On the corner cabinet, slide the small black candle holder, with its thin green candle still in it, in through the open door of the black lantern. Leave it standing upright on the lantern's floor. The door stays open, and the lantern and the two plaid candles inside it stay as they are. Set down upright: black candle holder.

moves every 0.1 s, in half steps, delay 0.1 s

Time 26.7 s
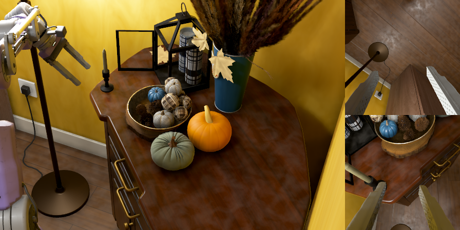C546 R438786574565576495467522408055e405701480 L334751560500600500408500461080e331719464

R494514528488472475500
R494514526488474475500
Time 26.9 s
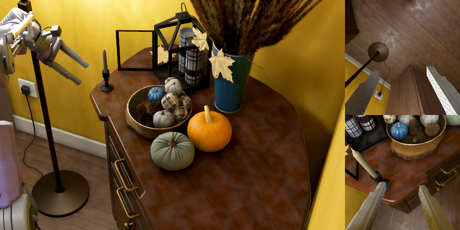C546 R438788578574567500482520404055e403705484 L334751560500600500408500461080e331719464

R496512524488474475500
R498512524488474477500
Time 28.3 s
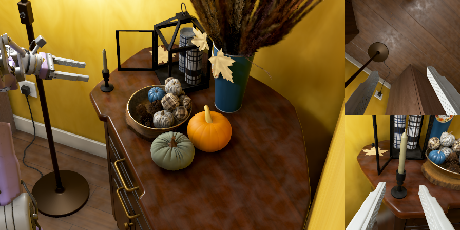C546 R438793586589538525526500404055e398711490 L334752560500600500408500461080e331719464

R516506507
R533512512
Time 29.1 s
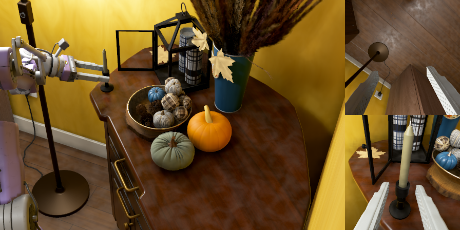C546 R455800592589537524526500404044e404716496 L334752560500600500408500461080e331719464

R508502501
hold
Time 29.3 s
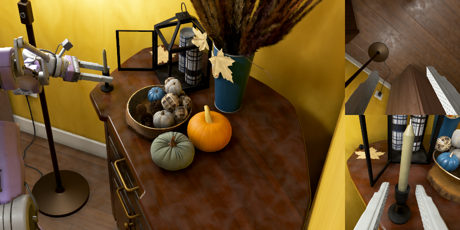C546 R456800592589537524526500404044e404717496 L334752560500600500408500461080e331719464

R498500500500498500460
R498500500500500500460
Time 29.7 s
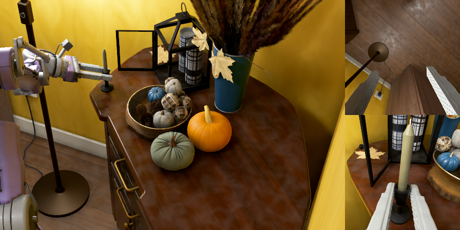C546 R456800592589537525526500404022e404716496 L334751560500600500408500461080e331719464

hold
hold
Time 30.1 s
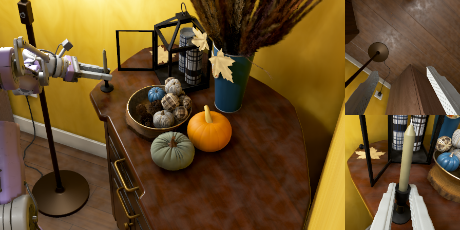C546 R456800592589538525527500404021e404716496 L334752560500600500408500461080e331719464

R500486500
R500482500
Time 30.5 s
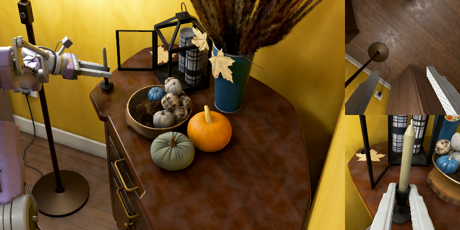C546 R456797592589538525527500404021e404715495 L334751560500600500408500461080e331719464

hold
R502498500
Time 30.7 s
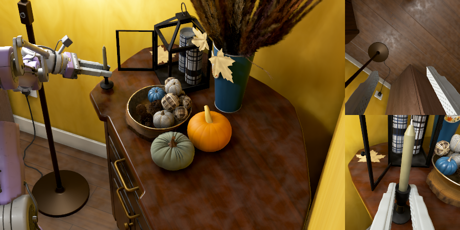C546 R456797592589538525527500404021e404715494 L334752560500600500408500461080e331719464

R508498499
R518500499
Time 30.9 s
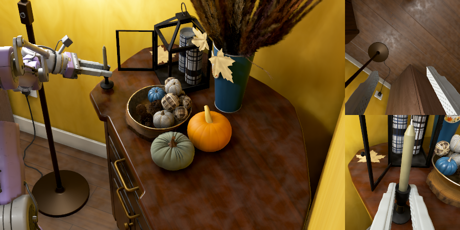C546 R457797592589538525527500404021e404715494 L334752560500600500408500461080e331719464

R538500498
R556500498
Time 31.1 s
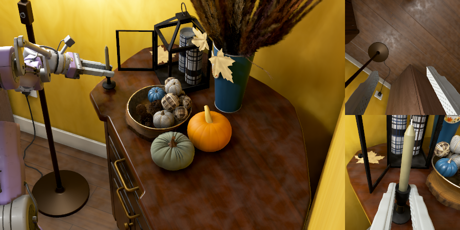C546 R459797592589538525527500404021e405714494 L334752560500600500408500461080e331719464

R568500500
R574500503
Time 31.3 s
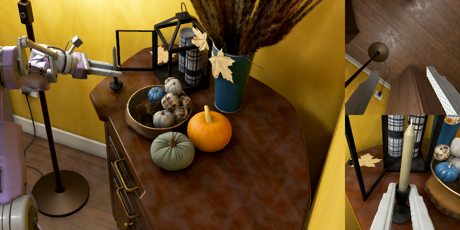C546 R466797592589538525527500404021e407714494 L334752560500600500408500461080e331719464

R579500507
R577500511
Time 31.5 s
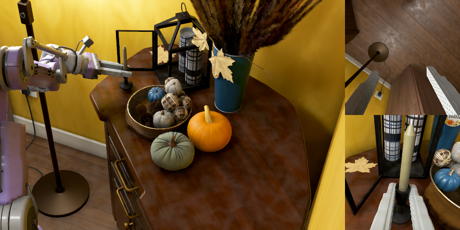C546 R474797592589538525527500404021e410714495 L334751560500600500408500461080e331719464

R573500513
R567500516
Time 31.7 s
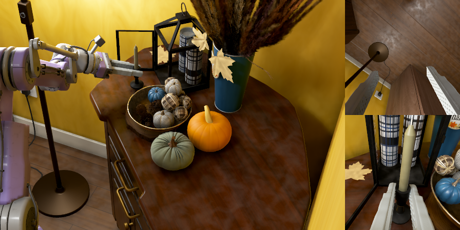C546 R482797593589538525527500404021e413715496 L334752560500600500408500461080e331719464

R557500516
R545502515
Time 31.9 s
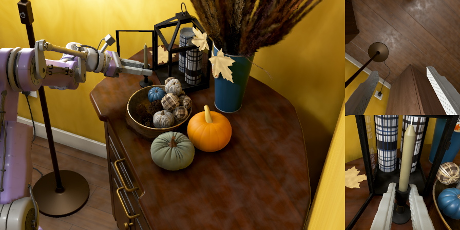C546 R491797595589538525527500404021e418718497 L334752560500600500408500461080e331719464

R537504514
R533502512
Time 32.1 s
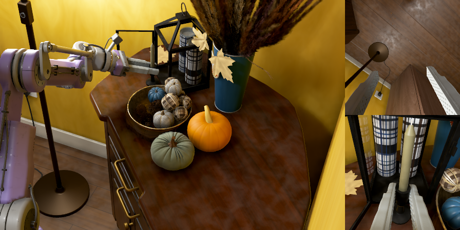C546 R494797596589538525527500404021e419718498 L334752560500600500408500461080e331719464

R531502512
R533502512
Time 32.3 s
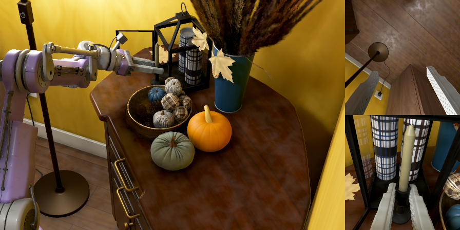C546 R498798598589538525527500404021e421720499 L334752560500600500408500461080e331719464

R533500512
R531500512
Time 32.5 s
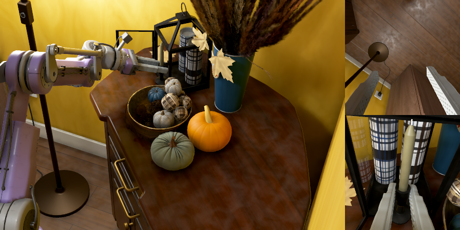C546 R501798599589538525527500404021e422721500 L334752560500600500408500461080e331719464

R531500512
R531500512
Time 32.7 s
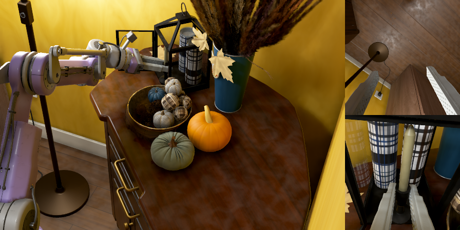C546 R505798601589538525527500404021e424723501 L334752560500600500408500461080e331719464

R527502510
R520504507
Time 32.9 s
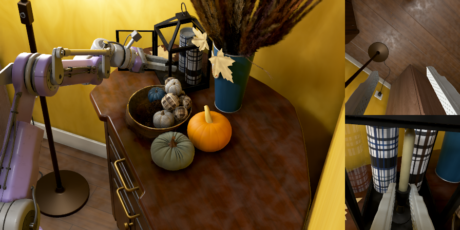C546 R507798602589538525527500404021e425724501 L334752560500600500408500461080e331719464

R510502503
hold
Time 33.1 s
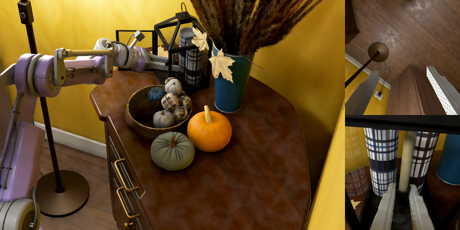C546 R509798602589538525527500404021e426725502 L334751560500600500408500461080e331719464

hold
R500502500500500500521
hold
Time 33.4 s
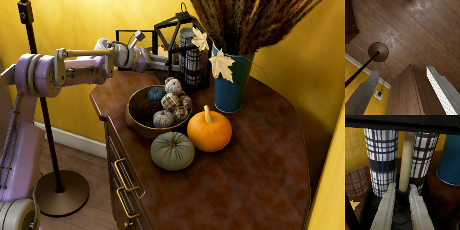C546 R509798602589537525527500404021e426725502 L334751560500600500408500461080e331719464

hold
hold
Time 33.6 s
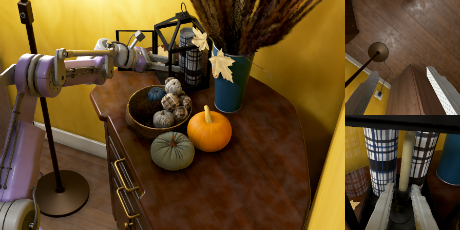C546 R509798602589537525527500404035e426725502 L334752560500600500408500461080e331719464

hold
hold
R496498498
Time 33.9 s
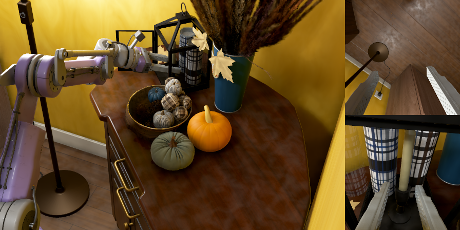C546 R509798602589537525527500404042e426725502 L334752560500600500408500461080e331719464

R488494497
R474488494
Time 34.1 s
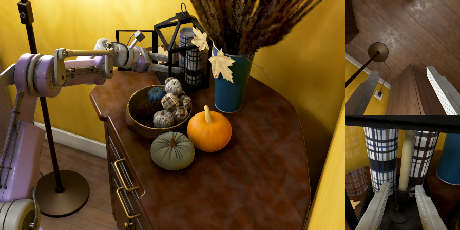C546 R509798602589537525527500404042e426725502 L334752560500600500408500461080e331719464

R457482487
R439474482
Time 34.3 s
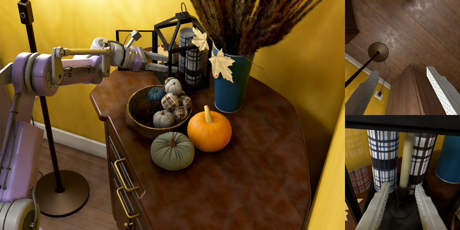C546 R505797601589537525527500404042e425724501 L334752560500600500408500461080e331719464

R422468479
R416464475500500500509
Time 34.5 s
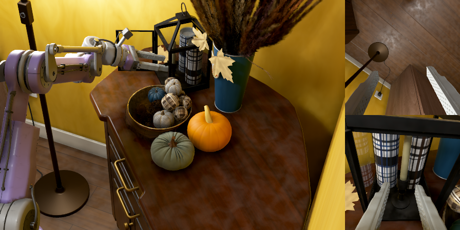C546 R496793599589538525527500404042e420718497 L334752560500600500408500461080e331719464

R412464474
R418466475500500500525
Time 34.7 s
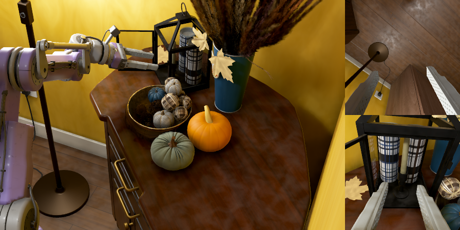C546 R489790597589538525527500404051e418716496 L334752560500600500408500461080e331719464

R431470480
R449478485500502500515
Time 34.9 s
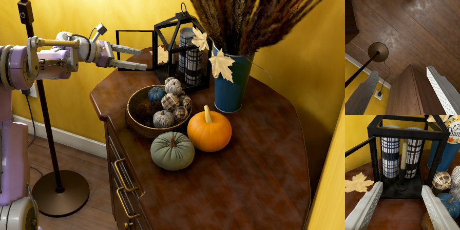C546 R480786594589538525527500404072e414711492 L334752560500600500408500461080e331719464

R465486490
R482492495
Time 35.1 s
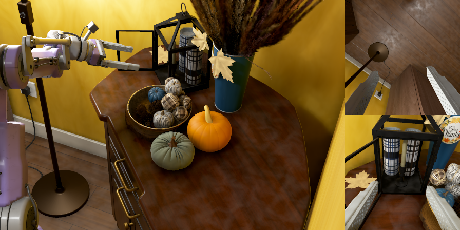C546 R475784592589538525527500404080e411709489 L334752560500600500408500461080e331719464

hold
hold
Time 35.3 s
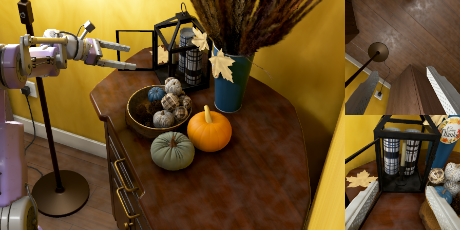C546 R474783592589538525527500404080e411709489 L334752560500600500408500461080e331719464

hold
hold
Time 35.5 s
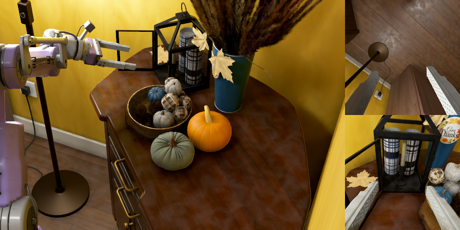C546 R474783592589538525526500404080e411709489 L334752560500600500408500461080e331719464

hold
hold
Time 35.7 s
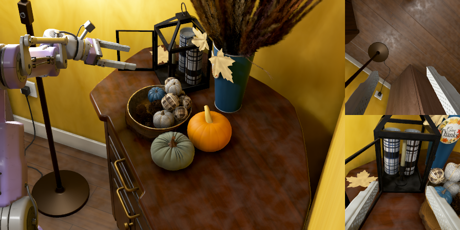C546 R474783592589538525526500404080e411709489 L334752560500600500408500461080e331719464

hold
hold
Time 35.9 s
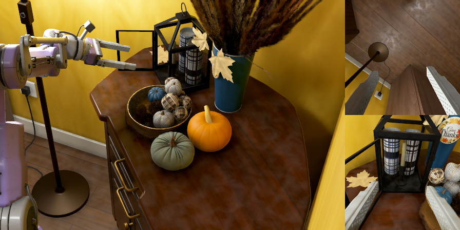C546 R474783592589538525526500404080e411709489 L334751560500600500408500461080e331719464

hold
hold
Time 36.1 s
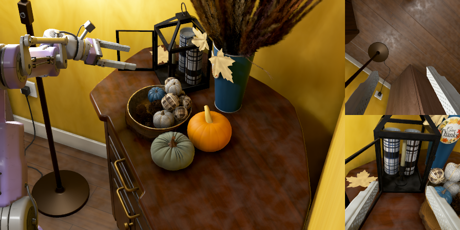C546 R474783592589538525526500404080e411709489 L334752560500600500408500461080e331719464

done
